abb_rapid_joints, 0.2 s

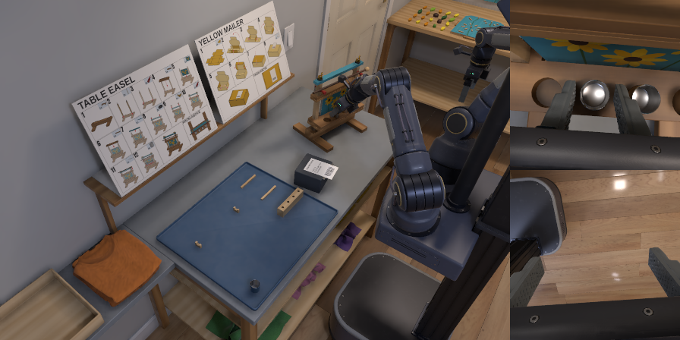R joints 19 -26 -35 119 -29 68 -45, 125 -469 284, 0 0 -100, 0 -100 0, 110. L joints -50 75 -6 63 -44 36 64, 549 -242 132, 52 -13 -84, -24 -97 0, 40. Torso joints 552. Base. Camera -70 1116 1159, 45 -57 -69, -79 -62 0
T_ROB_R: MoveAbsJ [18.9,-25.8,-34.6,119.3,-28.9,67.8,-45.0], vmax, fine, tool0;
T_ROB_R: g_MoveTo 110.0;
T_ROB_L: MoveAbsJ [-49.5,75.3,-6.3,62.6,-44.0,36.3,63.8], vmax, fine, tool0;
T_ROB_L: g_MoveTo 39.5;
Set_torso [552.0];
Set_base [0.0,0.0,0.0];

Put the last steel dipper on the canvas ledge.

T_ROB_L: MoveAbsJ [-49.7,74.8,-6.3,63.1,-44.0,36.3,63.9], vmax, fine, tool0;
